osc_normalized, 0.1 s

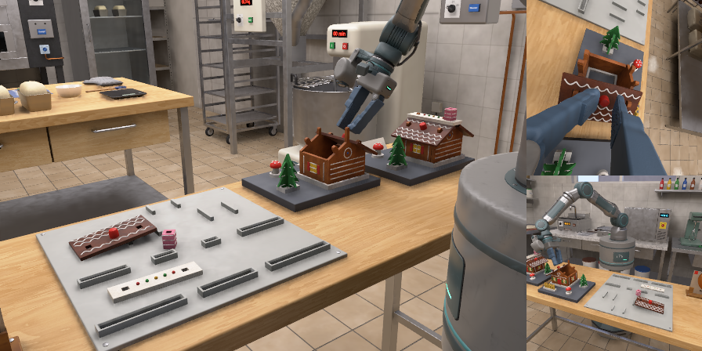R 436 -510 968, 45 29 -84, 76 -62 19, 24. Base. Camera 186 632 1236, 36 -87 -33, -93 -37 -3

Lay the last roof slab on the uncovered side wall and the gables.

[0.077, 0.116, 0.059, -0.058, -0.002, 0.076, 0.46, 0.000, 0.000, 0.000]
